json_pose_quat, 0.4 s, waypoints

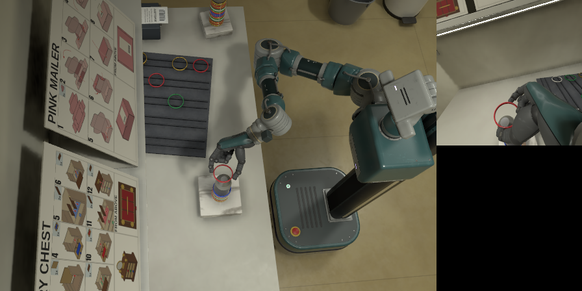R 533 50 231, 28 71 -65, 93 -36 1, 37, tips 15 10 124, 15 80 125, 6 43 69, -10 41 61, -21 40 55. Base. Camera 687 458 1514, -11 -36 -93, -99 10 8
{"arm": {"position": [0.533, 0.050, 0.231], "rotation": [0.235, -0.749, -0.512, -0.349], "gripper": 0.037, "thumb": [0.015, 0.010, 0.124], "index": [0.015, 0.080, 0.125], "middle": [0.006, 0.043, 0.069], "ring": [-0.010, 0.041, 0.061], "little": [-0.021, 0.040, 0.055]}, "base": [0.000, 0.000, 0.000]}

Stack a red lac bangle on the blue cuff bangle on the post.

{"arm": {"position": [0.527, 0.061, 0.222], "rotation": [0.237, -0.747, -0.514, -0.350], "gripper": 0.022, "thumb": [0.016, 0.013, 0.124], "index": [0.015, 0.076, 0.125], "middle": [0.006, 0.043, 0.068]}}
